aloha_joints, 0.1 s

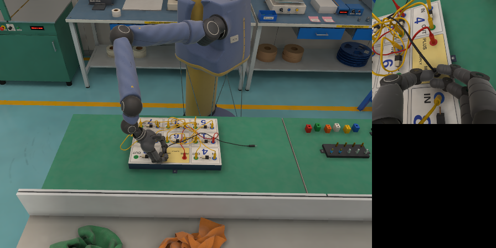R joints 44 110 -65 81 -60 50 133, 418 -911 65, 34 46 -82, 57 -79 -21, 0, tips 0 -12 158, 15 14 160, -15 2 154. Torso joints 555. Base. Camera 1166 -1551 1194, -50 53 -68, 71 70 2
[0.765, 1.916, -1.135, 1.422, -1.049, 0.876, 2.315, 0.00, 0.000, -0.012, 0.158, 0.015, 0.014, 0.160, -0.015, 0.002, 0.154, 0.555, 0.000, 0.000, 0.000]

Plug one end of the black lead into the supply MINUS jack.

[0.761, 1.912, -1.137, 1.429, -1.048, 0.853, 2.321, 0.00, 0.000, 0.007, 0.145, 0.015, -0.008, 0.146, -0.015, -0.001, 0.152, 0.554, 0.000, 0.000, 0.000]
